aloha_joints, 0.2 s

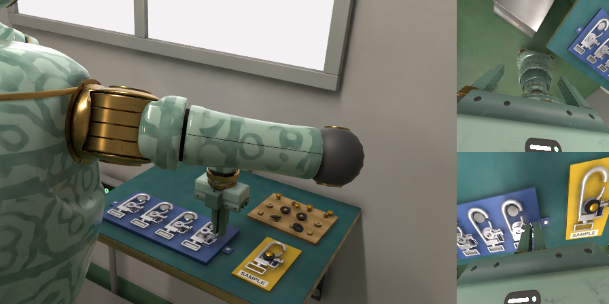R joints 73 77 -91 128 95 -88 97, 345 -335 45, 0 0 -100, -29 -96 0, 5. L joints 128 29 -113 135 126 -79 121, 318 99 199, 0 0 -100, 1 -100 0, 110. Torso joints 305. Camera -477 -493 629, 89 16 -42, 21 -98 6
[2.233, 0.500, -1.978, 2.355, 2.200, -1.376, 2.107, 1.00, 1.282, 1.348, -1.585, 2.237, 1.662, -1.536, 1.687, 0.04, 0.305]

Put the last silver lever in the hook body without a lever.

[2.233, 0.501, -1.978, 2.354, 2.200, -1.376, 2.107, 1.00, 1.275, 1.344, -1.587, 2.230, 1.653, -1.529, 1.677, 0.00, 0.305]
